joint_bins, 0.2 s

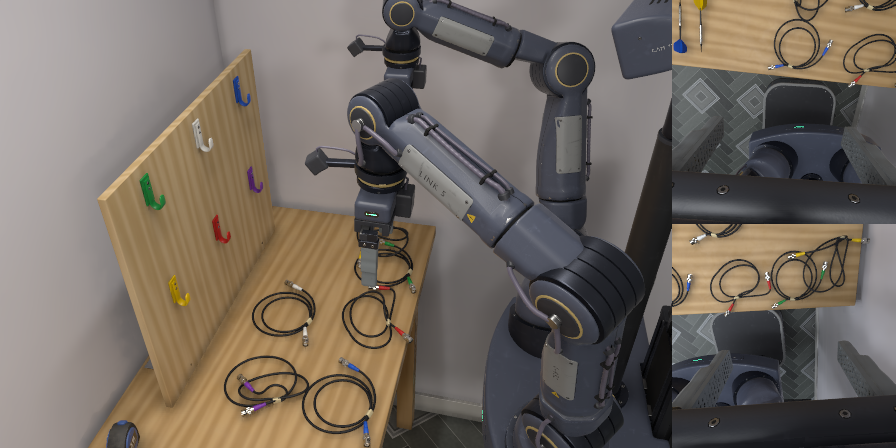R joints 3 7 20 65 -23 113 9, 386 -277 413, 0 0 -100, -1 -100 0, 98. L joints -38 9 -1 70 -18 110 30, 358 130 422, 4 -1 -100, -2 -100 1, 110. Torso joints 432. Camera 224 837 1013, 21 -77 -60, -97 -23 -5

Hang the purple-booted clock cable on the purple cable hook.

123 133 130 142 129 112 147 215 132 111 127 145 121 110 113 255 128
